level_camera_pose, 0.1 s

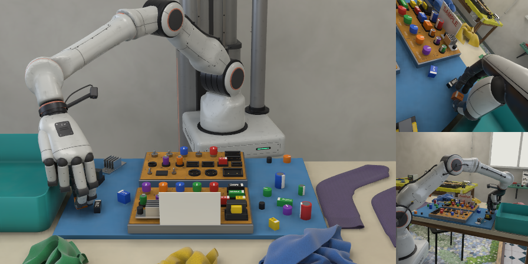R -283 640 1214, 0 100 0, 47 0 -88, 27, tips 21 43 176, 34 90 178, 9 91 178, -14 57 94, -30 55 85. Base. Camera 684, 0 37 93, 100 1 0
R429660553500600500547500412027t500500500i500500500m500500500r500500500l500500500 B500500500

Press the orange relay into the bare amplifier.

R429660553500600500547500412025t500502500i499497499m500497500r500500499
